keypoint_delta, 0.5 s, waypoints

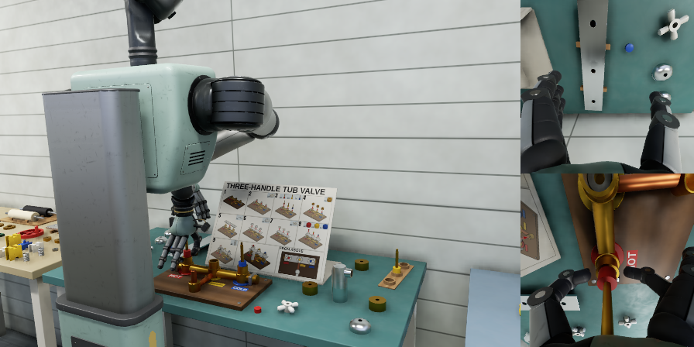R -251 488 1302, 0 100 0, -45 0 -89, 44, tips 0 -32 129, 23 102 130, 0 30 131, -23 102 129. L -286 410 1569, 0 100 1, -85 0 53, 126, tips 0 76 145, 23 -73 146, 0 -74 147, -23 -75 147. Base. Camera 545, -1 17 99, 100 4 0

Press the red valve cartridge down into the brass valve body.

R500520499502500505498500497t500500500i500501499m500500500r500500500 L500500500501500500501500500t500499501i500500500m500500501r500500500 B500500500
